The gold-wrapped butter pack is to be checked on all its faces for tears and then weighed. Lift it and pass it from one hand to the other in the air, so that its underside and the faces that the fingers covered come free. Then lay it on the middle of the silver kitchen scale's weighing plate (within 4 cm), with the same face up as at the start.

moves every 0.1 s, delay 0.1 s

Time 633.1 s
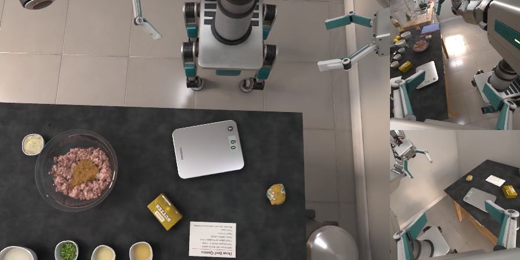C579 R493658351564560452441497419144e390677383 L583670338420560506531533589144e682696361

hold
R499502496
R498505489
R495510477501501501500
R493515464502501502500
R490520452503502503500
R489524443504503503500
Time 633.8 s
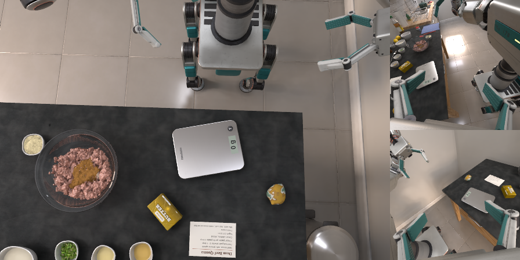C579 R492661345563561452441498419144e390679383 L583670338420560506531533589144e682695361

R488527439504503504500
R487528437504504505500
R487528436504504505500
R487528435504504505500
R487528435505504505500
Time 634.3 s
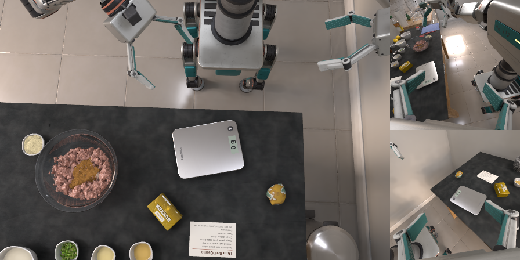C579 R488671321558567454438499421144e392683378 L583670338420560506531533589144e682695361

R487528435505504505500
R487528436505504506500
R487528436504504506500
R486528436504504505500
R486528435504504505486
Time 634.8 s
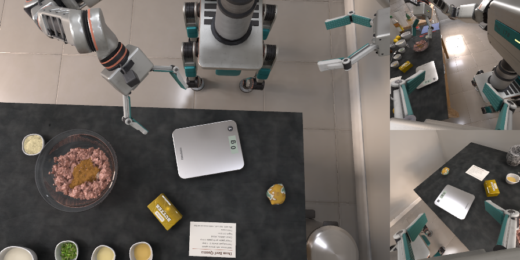C579 R482684293550575457435500424144e401683367 L583670338420560506531533589144e682695361

R487528435504505505500
R487527435504505505474
R488527435504505506500
R487527436504504506485
R489529436504504506500
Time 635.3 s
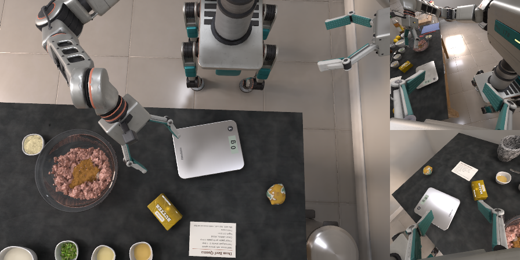C579 R478694269544581460431501427117e409682357 L583670338420560506531533589144e682695361

R490531437504504505484
R494536440504504505500
R497540443504504505500
R502543450503504505500
R506544458502503504500
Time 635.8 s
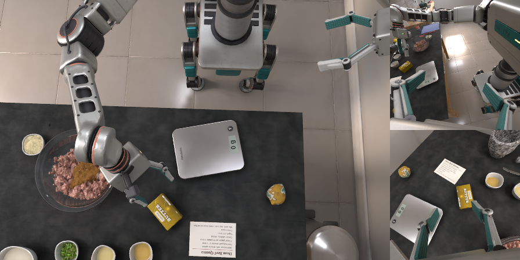C579 R475708245536586465428502430088e428678344 L583670338420560506531533589144e682695361

R508538469
R507530479
R505519488499501501500
hold
hold
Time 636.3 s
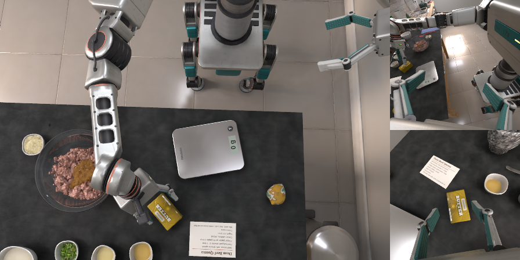C579 R477722232532588466427501432088e445679337 L583670338420560506531533589144e682695361

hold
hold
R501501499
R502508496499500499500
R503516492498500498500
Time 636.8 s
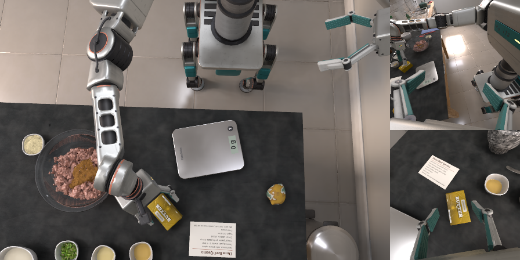C579 R478723231532588465426500432088e446680337 L583670338420560506531533589144e682695361

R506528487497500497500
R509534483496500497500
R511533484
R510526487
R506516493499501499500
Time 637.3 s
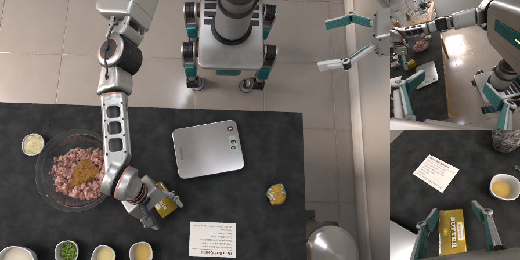C579 R481734227535586462427500432089e451684335 L583670338420560506531533589144e682696361

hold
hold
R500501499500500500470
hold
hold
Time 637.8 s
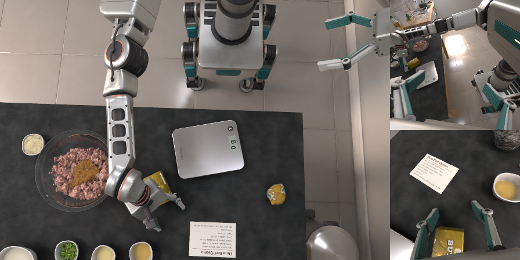C579 R482737225535585462426500433083e455685335 L583670338420560506531533589144e682695361

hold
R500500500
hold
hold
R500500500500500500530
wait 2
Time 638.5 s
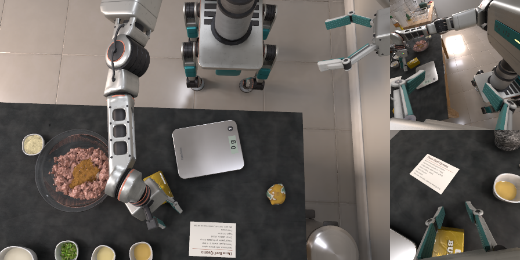C579 R482737225535585462426500432060e456684334 L583670338420560506531533589144e682695361

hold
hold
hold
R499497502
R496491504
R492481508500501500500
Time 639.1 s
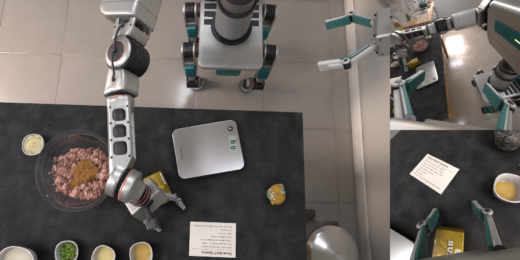C579 R482737225535585462426500432089e455685335 L583670338420560506531533589144e682696361

R488470513500503501500e465501509
R484466521502507501500e454502514
R483468532503512502500e447504519
R483477541505516503500
R486488546505517503500
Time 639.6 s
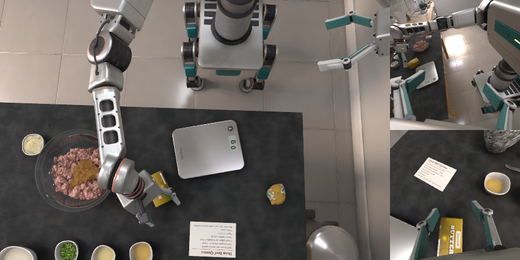C579 R477726231532586461422500437089e441685338 L583670338420560506531533589144e682696361

R489496544505515502500
R492502536504511501500
R495503524503507501500
R498502513
R500501506
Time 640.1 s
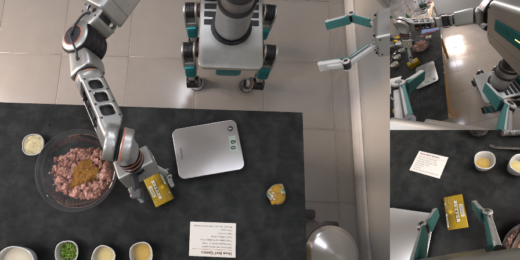C579 R472724247521589460411500454088e423688347 L583670338420560506531533589144e682695361

hold
hold
hold
R502507497
R504515493
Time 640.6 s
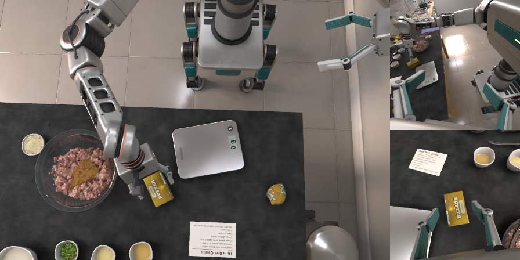C579 R472724248520590460411500455089e423688347 L583670338420560506531533589144e682695361

R506526488
R507532485
R506530486
R506525489
R503515493
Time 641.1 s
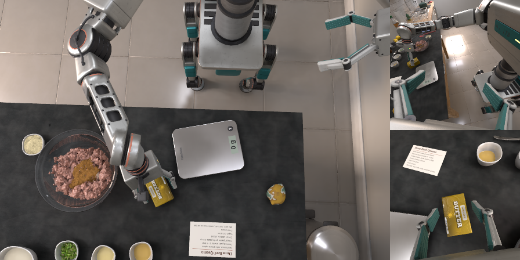C579 R474733244520590461411500454089e428692345 L583670338420560506531533589144e682695361

hold
hold
R500501500500500500470
hold
hold
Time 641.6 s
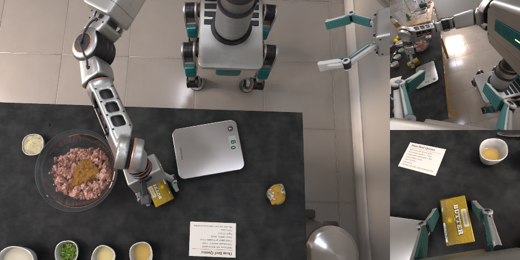C579 R475737242520590460411500454085e429693345 L583670338420560506531533589144e682695361

hold
R500500500500500500495
hold
hold
R500492500 L494502495500499500500
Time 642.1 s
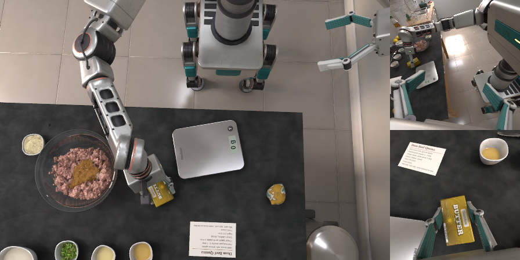C579 R475737242520590460411500454060e429693345 L583670338420560506531533589144e682695361

R500483500 L486503488501497500500
R500465500 L472506477503493500500
R501451501 L461508468505488500500
R507440507 L453511460507483499500
R516437514500499500500 L448512455508480499500
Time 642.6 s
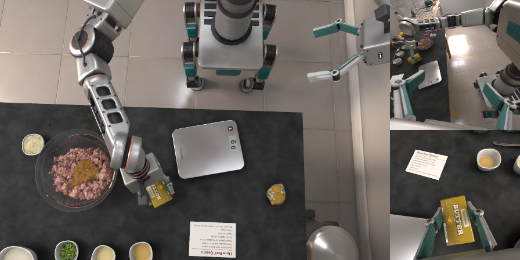C579 R476724243520590460411500455060e429686344 L573672328420560501522528593144e675696354

R529443526e498475499 L445513453509478499500
R539453535 L444513452509477500500
R547467543501499500500 L443513452509476500500e454500471
R551477546 L444513451508476500493e452498473
R552486547501498500500 L443512452508476499500e449495475
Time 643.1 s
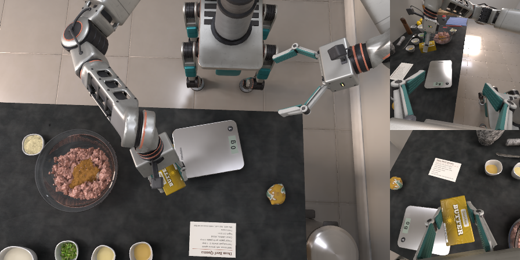C579 R490706256520589460411500454060e428678344 L551678309423562485493515599144e659695342

R549492545 L444513452508476499485
R539496536 L444516453508476499500
R529498527 L444520454508477500493
R517499515 L447524459507479500500
L452527465506482500500
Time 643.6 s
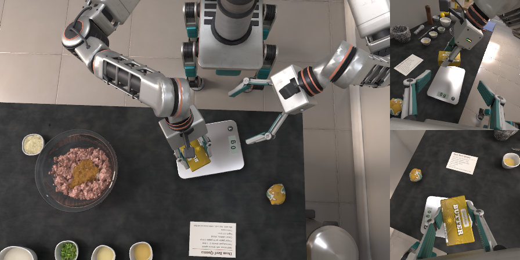C579 R505704270521590461412500453060e430678343 L529684290431566470463504593122e638692333

L463524475504487500500
L474519483
L486512491
hold
hold
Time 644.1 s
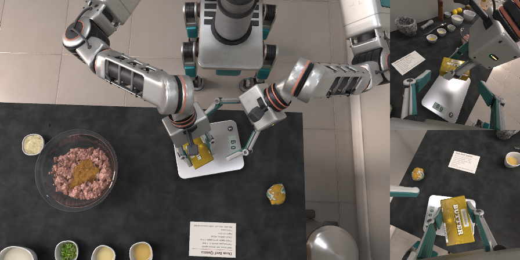C579 R506704271521590461412500452060e430678343 L519691283435567465453500588122e628693331

hold
hold
L496505498
L491510495
L483518491
L477523488
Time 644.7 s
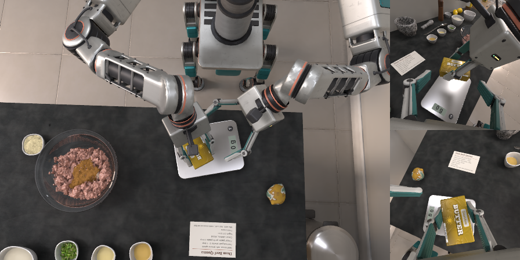C579 R506704271521590461412500452060e430678343 L517693282435567465453500588122e626695331

L475526487e476514501
L476524488e477514501
L480520490
L485515493
L491508496
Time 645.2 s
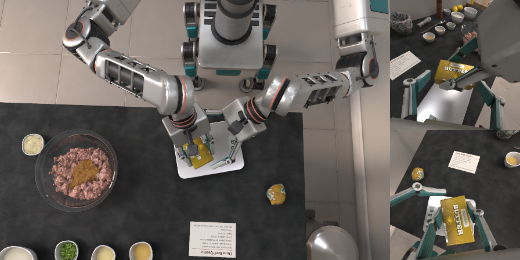C579 R506704271521590461412500452060e430678343 L508702277435567465453500588122e618699331

hold
L499501499
L500501500500500500474
hold
hold
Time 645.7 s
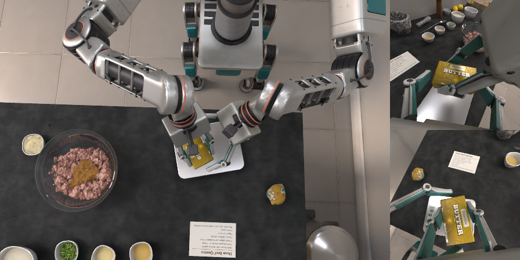C579 R506704271521590461412500452060e430678343 L506704276435567465453500588117e616700332

hold
hold
L500500500
L500500500500500500494
hold
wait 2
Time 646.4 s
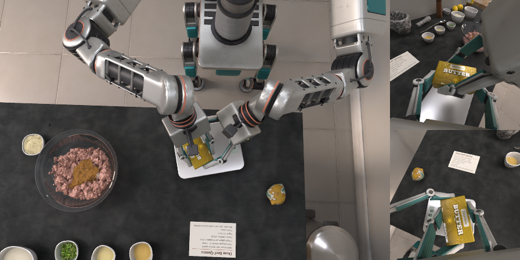C579 R506704271521590461412500452061e430678343 L506704276435567465453500588099e616700332

hold
hold
R500500500500500500518
L500500500500500500506
hold
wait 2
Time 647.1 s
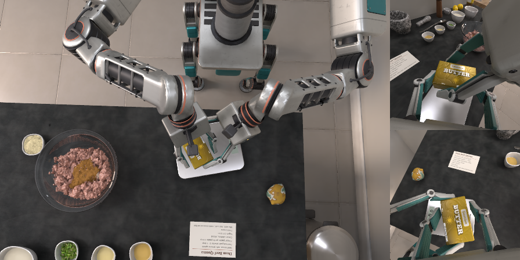C579 R506704271521590461412500452079e430678343 L506705276435567465453500588098e616700332

hold
R500496502
R499489504
R496476507
R494463511
R484456514 L502503502500499500500
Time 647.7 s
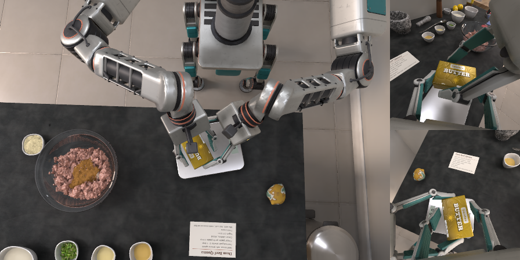C579 R505698272521590461412500452079e429674343 L506705276435567465453500588098e616700332

R471457515 L506510505500498500500
R456466516 L511524508500496500500
R444478516 L514539510500494500500
R438489517500500500533e459501530 L512551510500493500500
R434495517e458506533 L509555508500492500500e520527510
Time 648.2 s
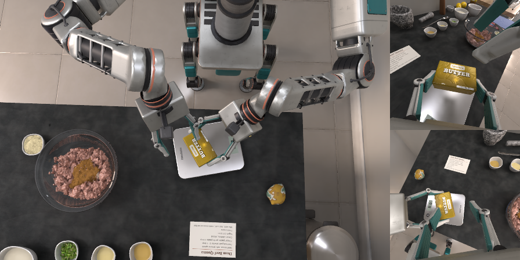C579 R488685278521589461412500453079e417667351 L510715278437567461447501585098e622707334

R436498518500500500540 L505550505500494500500e516518508
R440499518501500500540 L503539502500496500500e512512505
R450500515501500500540 L502526501e506509504
R462500512501500500526
R475501507
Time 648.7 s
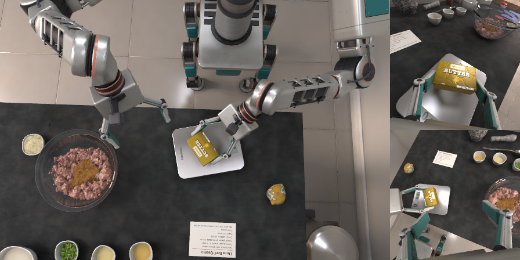C579 R465685284522589461412500452144e403670364 L511731280439567457443501582098e626713337

hold
hold
hold
R500500500
hold
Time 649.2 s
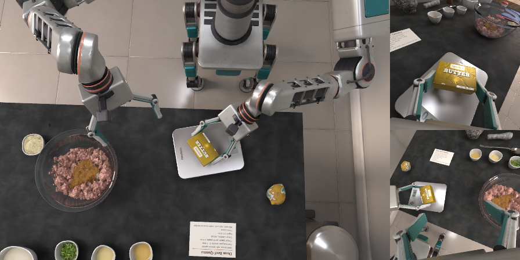C579 R462685285521590461412500452144e402670366 L511731280439567457443500582098e626713337

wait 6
L500502500
L500504500
L500506500
L500506501
L500506501
